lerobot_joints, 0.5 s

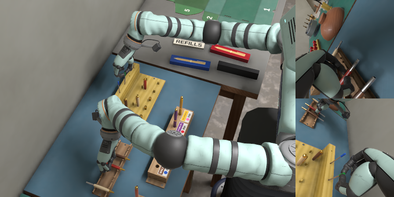R joints 70 33 -26 77 94 -98 17, 629 -100 963, 0 0 -100, 61 79 0, 0, tips 15 30 90, 17 44 92, 5 37 57. L joints 105 36 -109 65 131 -114 162, 586 211 874, -21 -2 -98, -15 -99 5, 0, tips 15 -29 90, 15 -47 91, 5 -37 55. Torso joints 205. Base. Camera 319 777 1999, 15 -60 -78, -97 -24 0
{"right_j1.pos": 70.1, "right_j2.pos": 32.8, "right_j3.pos": -25.9, "right_j4.pos": 77.0, "right_j5.pos": 93.7, "right_j6.pos": -97.8, "right_j7.pos": 17.0, "right_grip.pos": 0, "right_thumb_x.pos": 14.9, "right_thumb_y.pos": 30.1, "right_thumb_z.pos": 89.8, "right_index_x.pos": 16.6, "right_index_y.pos": 43.7, "right_index_z.pos": 91.5, "right_middle_x.pos": 5.1, "right_middle_y.pos": 36.7, "right_middle_z.pos": 56.9, "left_j1.pos": 104.8, "left_j2.pos": 35.5, "left_j3.pos": -109.3, "left_j4.pos": 64.7, "left_j5.pos": 130.9, "left_j6.pos": -114.4, "left_j7.pos": 162.2, "left_grip.pos": 0, "left_thumb_x.pos": 14.8, "left_thumb_y.pos": -29.3, "left_thumb_z.pos": 89.7, "left_index_x.pos": 15.5, "left_index_y.pos": -47.2, "left_index_z.pos": 91.3, "left_middle_x.pos": 5.3, "left_middle_y.pos": -36.8, "left_middle_z.pos": 55.1, "t1.pos": 204.7, "forward.pos": 0.0, "left.pos": 0.0, "turn_left.pos": 0.0}

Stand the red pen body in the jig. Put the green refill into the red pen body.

{"right_j1.pos": 76.6, "right_j2.pos": 34.7, "right_j3.pos": -26.2, "right_j4.pos": 76.0, "right_j5.pos": 99.8, "right_j6.pos": -103.1, "right_j7.pos": 21.8, "right_grip.pos": 0, "right_thumb_x.pos": 15.4, "right_thumb_y.pos": 32.4, "right_thumb_z.pos": 88.6, "right_index_x.pos": 16.9, "right_index_y.pos": 40.9, "right_index_z.pos": 90.0, "right_middle_x.pos": 5.0, "right_middle_y.pos": 36.6, "right_middle_z.pos": 55.4, "left_j1.pos": 110.8, "left_j2.pos": 42.2, "left_j3.pos": -107.4, "left_j4.pos": 76.1, "left_j5.pos": 129.0, "left_j6.pos": -114.2, "left_j7.pos": 160.1, "left_grip.pos": 0, "left_thumb_x.pos": 15.6, "left_thumb_y.pos": -31.5, "left_thumb_z.pos": 88.5, "left_index_x.pos": 16.3, "left_index_y.pos": -44.2, "left_index_z.pos": 89.7, "left_middle_x.pos": 5.3, "left_middle_y.pos": -37.6, "left_middle_z.pos": 53.8, "t1.pos": 204.8, "forward.pos": 0.0, "left.pos": 0.1, "turn_left.pos": 0.0}
